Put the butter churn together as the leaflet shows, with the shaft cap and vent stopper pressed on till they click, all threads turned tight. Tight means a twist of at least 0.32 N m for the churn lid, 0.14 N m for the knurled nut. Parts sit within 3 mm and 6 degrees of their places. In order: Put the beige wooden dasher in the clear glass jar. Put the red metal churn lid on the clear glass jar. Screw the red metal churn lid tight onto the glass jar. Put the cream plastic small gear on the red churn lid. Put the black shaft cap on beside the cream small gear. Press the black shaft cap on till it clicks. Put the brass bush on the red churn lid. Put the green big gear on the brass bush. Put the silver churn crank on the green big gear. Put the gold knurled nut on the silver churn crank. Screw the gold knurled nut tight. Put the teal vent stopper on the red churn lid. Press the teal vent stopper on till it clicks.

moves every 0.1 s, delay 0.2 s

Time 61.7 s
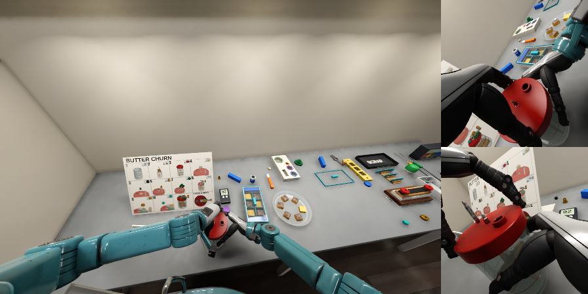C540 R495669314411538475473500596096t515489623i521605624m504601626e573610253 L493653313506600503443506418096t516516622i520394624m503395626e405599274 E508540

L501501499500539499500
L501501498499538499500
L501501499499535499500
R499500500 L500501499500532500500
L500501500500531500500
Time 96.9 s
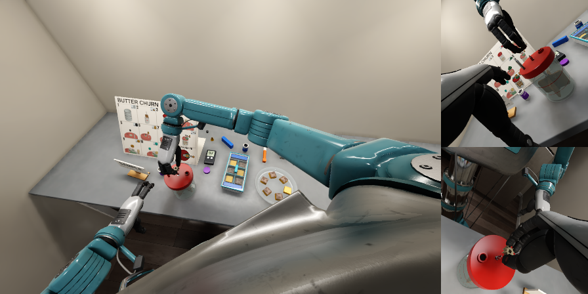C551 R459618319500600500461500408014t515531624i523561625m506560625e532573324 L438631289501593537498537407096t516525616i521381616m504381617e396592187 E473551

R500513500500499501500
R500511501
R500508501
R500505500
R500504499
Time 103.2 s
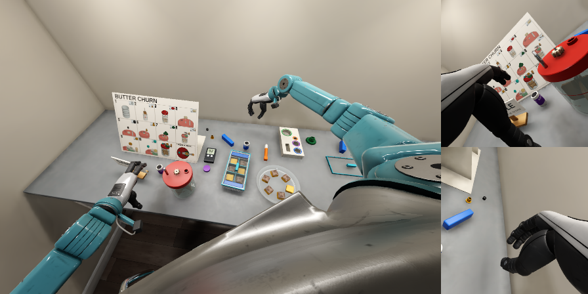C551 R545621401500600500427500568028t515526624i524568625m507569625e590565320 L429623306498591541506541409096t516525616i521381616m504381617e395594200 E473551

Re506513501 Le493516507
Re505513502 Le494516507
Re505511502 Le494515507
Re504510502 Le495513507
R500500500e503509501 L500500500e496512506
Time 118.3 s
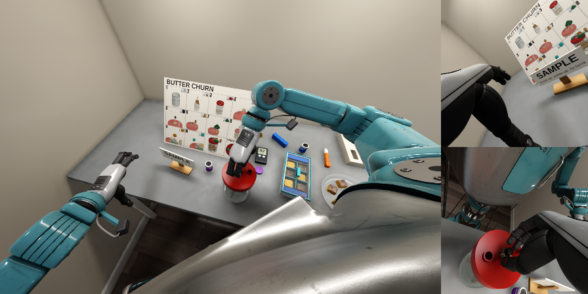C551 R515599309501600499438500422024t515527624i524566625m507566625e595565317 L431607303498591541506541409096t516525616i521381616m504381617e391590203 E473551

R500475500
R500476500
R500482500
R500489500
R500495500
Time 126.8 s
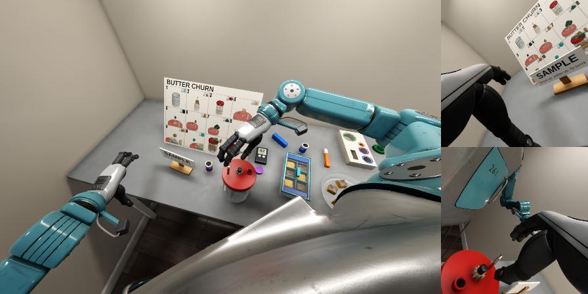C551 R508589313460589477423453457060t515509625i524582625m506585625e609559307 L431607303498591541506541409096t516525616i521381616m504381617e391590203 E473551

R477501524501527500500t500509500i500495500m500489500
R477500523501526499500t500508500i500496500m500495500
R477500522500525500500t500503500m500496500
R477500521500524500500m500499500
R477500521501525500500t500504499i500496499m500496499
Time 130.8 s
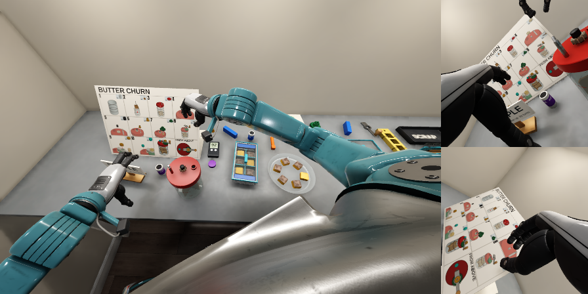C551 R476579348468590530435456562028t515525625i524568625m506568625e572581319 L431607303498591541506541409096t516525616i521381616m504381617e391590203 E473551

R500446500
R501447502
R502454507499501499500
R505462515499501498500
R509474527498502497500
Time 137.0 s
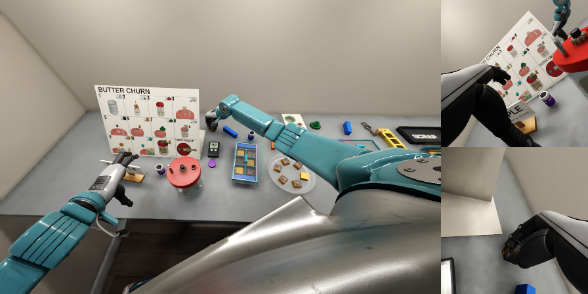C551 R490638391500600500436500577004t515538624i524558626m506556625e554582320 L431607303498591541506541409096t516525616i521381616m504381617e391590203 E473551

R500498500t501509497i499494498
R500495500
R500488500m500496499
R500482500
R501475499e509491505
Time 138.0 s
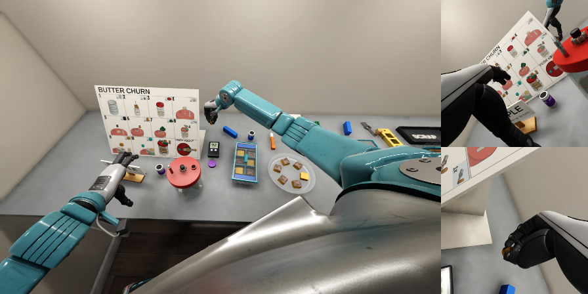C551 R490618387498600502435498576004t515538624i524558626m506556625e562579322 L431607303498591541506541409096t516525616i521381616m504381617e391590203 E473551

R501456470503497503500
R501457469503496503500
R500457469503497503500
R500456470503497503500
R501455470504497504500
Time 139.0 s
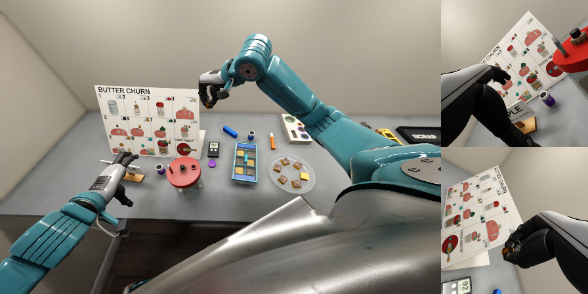C551 R490571355486598515429479567004t515538624i524558626m506556625e574570325 L431607303498591541506541409096t516525616i521381616m504381617e391590203 E473551

R501456470503497503500
R500457470504497503500
R499461470503496503500
R496468471502496502500e492470510
R491484473500496500500e498468508
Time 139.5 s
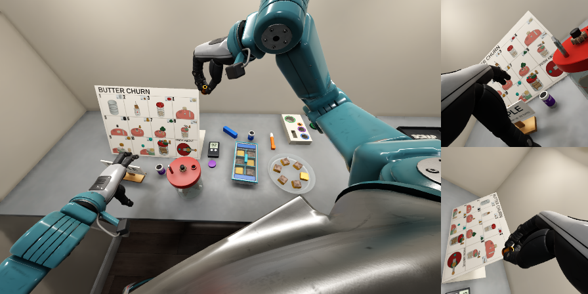C551 R490548339479595521426470561004t515538624i524558626m506556625e569559330 L431607303498591541506541409096t516525616i521381616m504381617e391590203 E473551

R486501475499496498500e494481506
R481519477496495495500e484498504
R475532478495494494500
R473539479494494493500
R473540479494494493500t502510497
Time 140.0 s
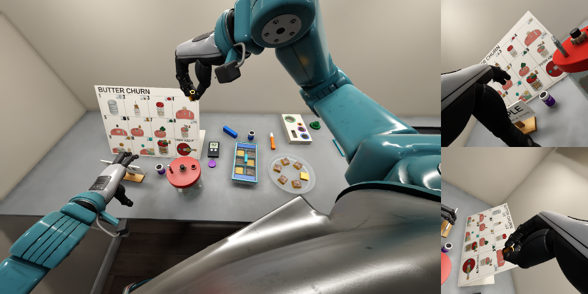C551 R482551325483597516420477555004t515538624i524558626m506556625e562552333 L431607303498591541506541409096t516525616i521381616m504381617e391590203 E473551

R473540480495495493500
R473541480495495493500
R474541480495495494500
R476539481495495494500
R481534485496496495500
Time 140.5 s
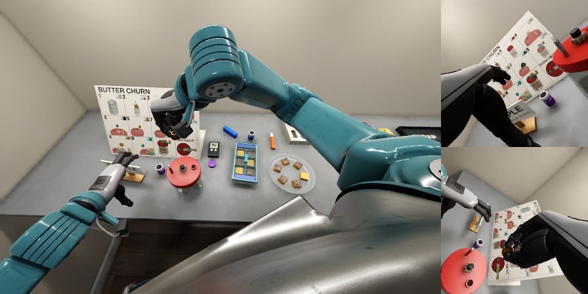C551 R468573314495600505413493548004t516538624i524558626m506556625e548562331 L431607303498591541506541409096t516525616i521381616m504381617e392590203 E473551

R486528490497497497500
R493519494498498499500
R497511497
R499505499
hold
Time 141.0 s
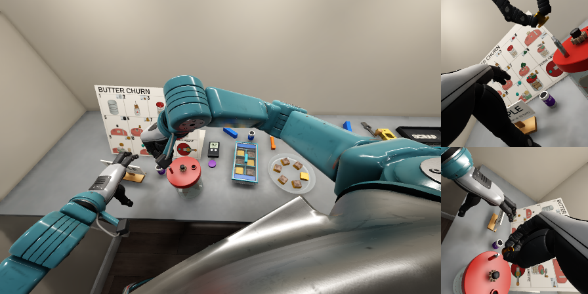C551 R462586309500600500410500544004t516538624i524558626m506556625e543568328 L431607303498591541506541409096t516525616i521381616m504381617e391590203 E473551

hold
R501502501
R501504500500500501500
R500506500499500502500
R500509500499500503500
R501511500499500503500
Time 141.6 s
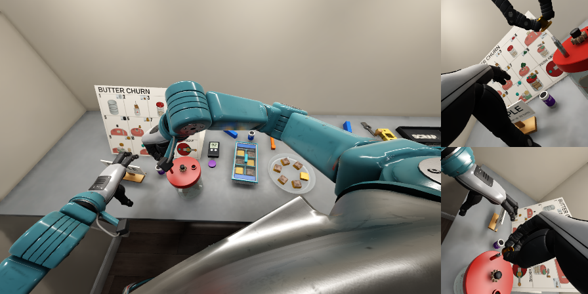C551 R462588309499600500410499544004t516538624i524558626m506556625e545570327 L431607303498591541506541409096t516525616i521381616m504381617e391590203 E473551

R501511500
R500509500
R499507500
R500505500
R500504500
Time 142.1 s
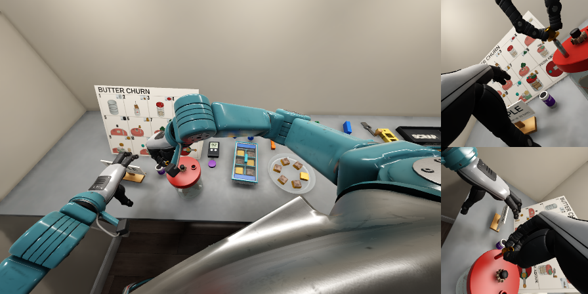C551 R462593309496600499410497544004t516538624i524558626m506556625e548574326 L431607303498591541506541409096t516525616i521381616m504381617e391590203 E473551

hold
hold
hold
R500502500
R501505500
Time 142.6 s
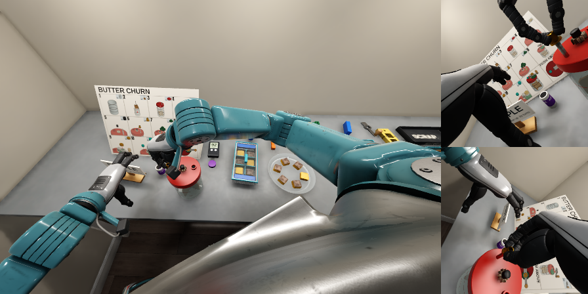C551 R461594308496600499410497544004t516538624i524558626m506556625e548574325 L431607303498591541506541409096t516525616i521381616m504381617e391590203 E473551

R501509500
R500512500
R500514500
R500513500
R500510500
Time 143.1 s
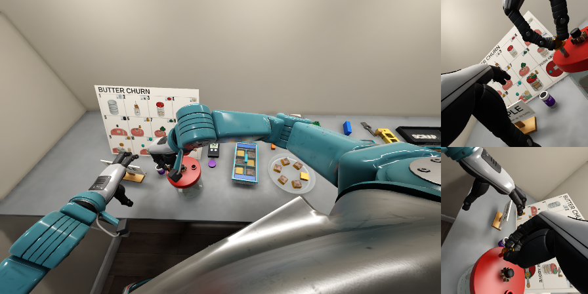C551 R462598308496600499410497544004t516538624i524558626m506556625e550577324 L431607303498591541506541409096t516525616i521381616m504381617e391590203 E473551

R500507500
hold
R500501500
hold
hold
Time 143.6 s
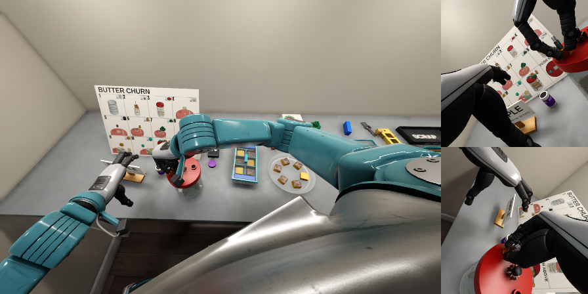C551 R462602308496600499410497544004t516538624i524558626m506556625e551578323 L431607303498591541506541409096t516525616i521381616m504381617e391590203 E473551

Rt501505498i499496498m500498499 L498500505
Rt500499500i500499500m500499500 L495500510501499500500
Ri500501500m500501500 L490500519501498500500
Rt500499500i500502500m500502500 L486500527501497500500
R500497500t500498500i500502500m500503500 L485500531502497501500
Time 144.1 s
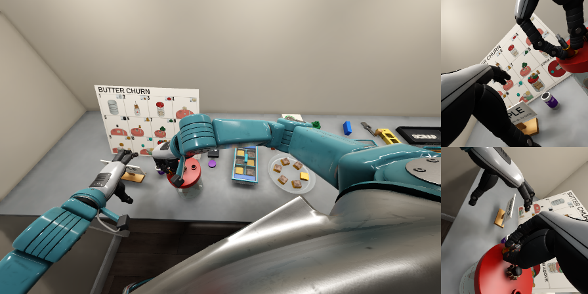C551 R462602309496600499410497544006t516536625i524559626m507556625e551578323 L429607307497591541507541409096t516525616i521381616m504381617e392591206 E473551

R500492500t500501500i500499500m500500499 L486500529502498501500
R500484500t500495500i500504500m500505500 L489500522501498500500
R501478500t500497500i500502500m500503500 L493499514501499500500
R502474502500501501500t500492500i500507500m500508501 L496500506
R504473505501502501500t500498500i500501500m500502501
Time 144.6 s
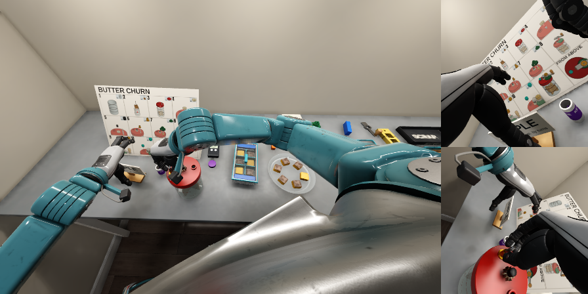C551 R462596309496600499410497544014t515533625i524562626m507561625e549575325 L422607320495590543511543410096t516525616i521381616m504381617e393591214 E473551

R511477514502504502500t500494500i500506500m500506500 L500500500
R518483522503506503500t500499500i500501500m500501500e523489506
R526491531505509505500t500493500i500506500m500506500e537493503
R531497537507511506500t500489500i500510500m500510500
R534501540507512507500t500490500
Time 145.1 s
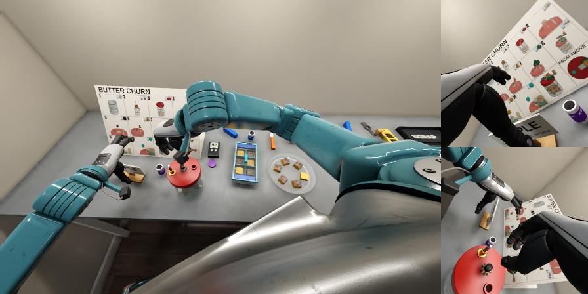C551 R469586318491599504415490552025t515527625i524567626m507567626e557570328 L422607321495590543510544411096t516525616i521381616m504381617e393591215 E473551

R534501542507512507500
R534503542507512507500
R534505541507513507500
R534506541508513507500
R533506540508512507500
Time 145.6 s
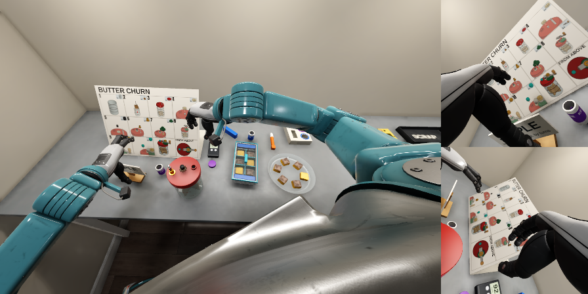C551 R487587341480596520432472567044t515518625i524577626m507576626e583570321 L422607321495590543510544411096t516525616i521381616m504381617e393591214 E473551

R530506537507511506500e530491485
R525505532506510505500
R518504522504507504500
R511503513503504502500
R505501506
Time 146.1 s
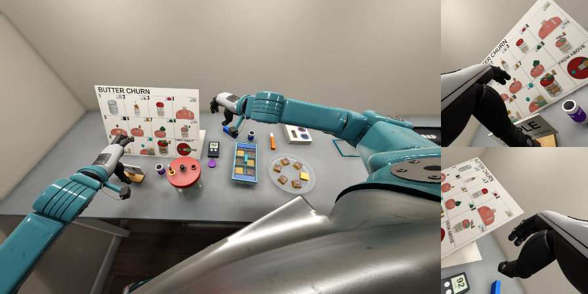C551 R501589359476590535449457574044t515517625i524577626m507576626e598566314 L422607320495590543510544411096t516525616i521381616m504381617e393591214 E473551

hold
hold
R500500500
B500499501
B496492504
B489478511
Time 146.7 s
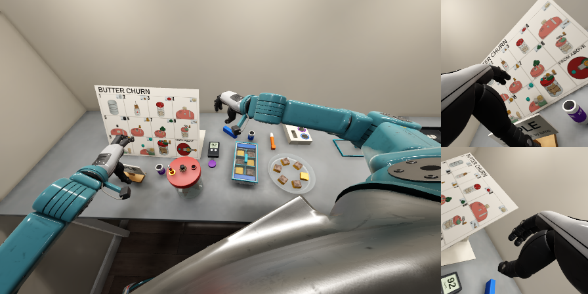C551 R502589361476590537450456574044t515517625i524577626m507576626e599566313 L422607321495590543510544411096t516525616i521381616m504381617e393591215 E473551

R502500500500500501500 B482465517
B479458521
B480460520
R499500500 B485469515
B492484508
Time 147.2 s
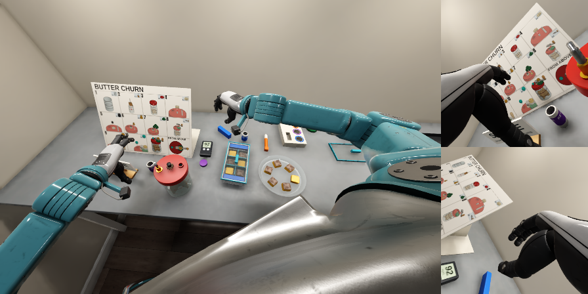C551 R502589361475590537450456575044t515517625i524577626m507576626e598566313 L421607321495590544510544411096t516525616i521381616m504381617e392591215 E473551

hold
hold
hold
hold
hold
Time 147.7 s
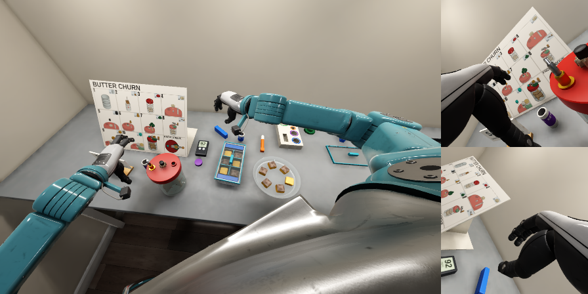C551 R503589361475590537450456575044t515517625i524577626m507576626e599566313 L422607321495590543510544411096t516525616i521381616m504381617e394591215 E473551

hold
hold
hold
hold
Re499506498
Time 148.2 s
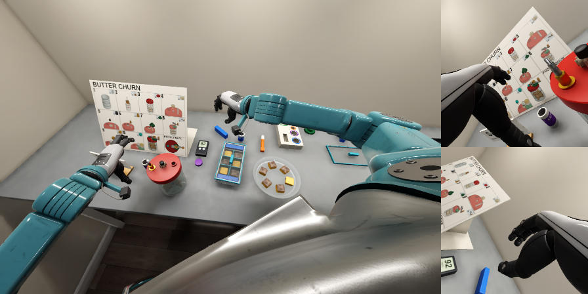C551 R502589361475590537450456575044t515517625i524577626m507576626e599566313 L422607321495590543510544411096t516525616i521381616m504381617e393591215 E473551

Re496517494
Re493524491
Re491527489
R500500500e489529488
Re486530487
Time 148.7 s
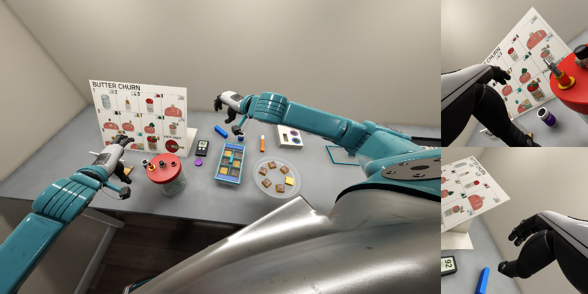C551 R502589361475590536450456575044t515517625i524577626m507576626e596575310 L422607321495590543510544411096t516525616i521381616m504381617e393591215 E473551

Re483531485
Re484526487
hold
hold
hold
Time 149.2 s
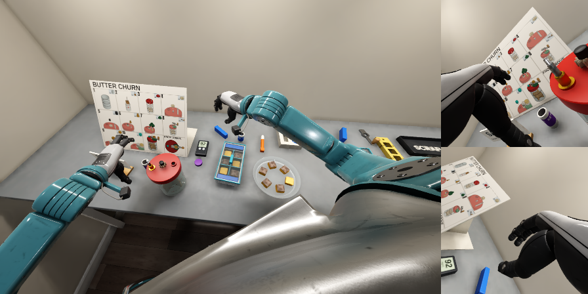C551 R502589361475590536450456575044t515517625i524577626m507576626e590588304 L422607321495590543510544411096t516525616i521381616m504381617e393591215 E473551

hold
R505499501500501500500
R511497503500503500500
R522495506500505499500
R532493508500508499500
R541491510499510499500
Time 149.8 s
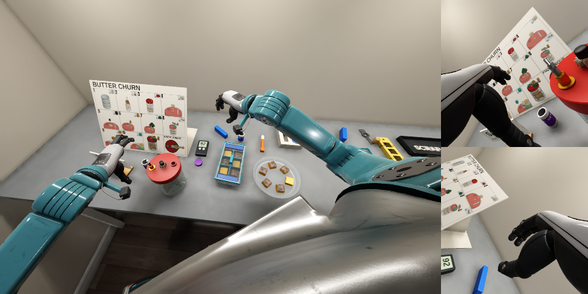C551 R506589362477590537452456576044t515517625i524577626m507576626e593586303 L422607321495590543510544411096t516525616i521381616m504381617e393591215 E473551

R546490512499511499500
R548490512500512499500
R548490512500512499500
R548490512499512498500
R548490513499512498500
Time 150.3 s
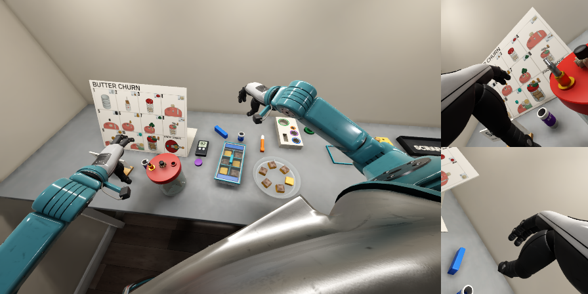C551 R529584368485590540467457584044t515517625i524577626m507576626e607577296 L422607321495590543510544411096t516525616i521381616m504381617e393591215 E473551

R548490513499512498500
R548492512499512499500
R547498512498512499500
R546505513496511499500
R544513513494510500500
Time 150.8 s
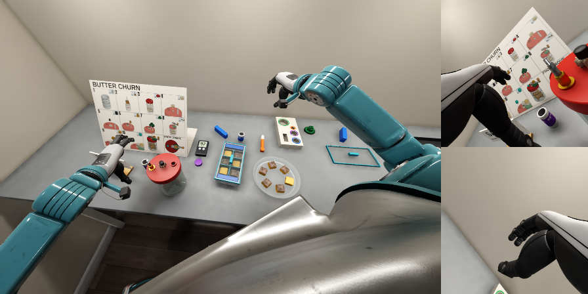C551 R558579375497592540487460591044t515517625i524577626m507576626e614573289 L422607321495590543510544411096t516525616i521381616m504381617e393591215 E473551

R544519512493510501500
R543523512492510501500
R543525512491510501500
R543526513491509501500
R543525513492509502500
